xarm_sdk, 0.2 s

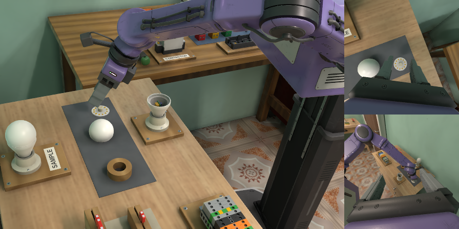R 365 -68 431, 43 76 -48, 90 -36 24, 94. L 613 46 54, 42 -16 -89, -35 -94 0, 46. Camera 682 852 626, -25 -75 -61, -97 25 9
right.set_servo_cartesian([365.1, -68.3, 431.2, 153.0, -57.4, 91.6])
right.set_gripper_position(850)
left.set_servo_cartesian([613.1, 45.6, 54.2, 180.0, -26.8, -20.3])
left.set_gripper_position(412)

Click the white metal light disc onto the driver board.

right.set_servo_cartesian([365.2, -68.2, 431.2, 153.0, -57.4, 91.5])
left.set_servo_cartesian([613.2, 45.5, 40.1, 180.0, -26.8, -20.3])
left.set_gripper_position(240)
